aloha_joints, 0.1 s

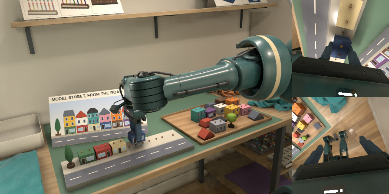R joints 136 66 -107 118 122 -98 60, 346 -262 1098, 1 12 -99, -12 -99 -12, 110. L joints 100 103 -110 104 85 -81 -73, 292 550 847, -1 0 -100, 96 27 -1, 43. Torso joints 349. Base. Camera -556 619 1290, 94 -13 -32, -16 -98 -7
[1.744, 1.805, -1.928, 1.808, 1.484, -1.408, -1.278, 0.39, 2.368, 1.153, -1.865, 2.051, 2.128, -1.714, 1.043, 1.00, 0.349, 0.000, 0.000, 0.000]

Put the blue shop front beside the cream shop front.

[1.741, 1.805, -1.930, 1.808, 1.482, -1.400, -1.277, 0.30, 2.368, 1.153, -1.865, 2.051, 2.127, -1.714, 1.043, 1.00, 0.350, 0.000, 0.000, 0.000]
